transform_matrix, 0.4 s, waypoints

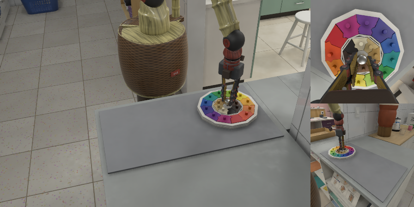R 588 -11 68, 0 0 -100, -95 -30 0, 26. Base. Camera 1355 -892 922, -67 44 -60, 58 81 -6
matrix: 0.300 -0.954 0.001 0.588 -0.954 -0.300 -0.002 -0.011 0.002 0.000 -1.000 0.068; gripper: 0.026
base: 0.000 0.000 0.000

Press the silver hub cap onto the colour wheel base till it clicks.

matrix: 0.300 -0.954 0.001 0.588 -0.954 -0.300 -0.002 -0.012 0.002 -0.001 -1.000 0.059; gripper: 0.016
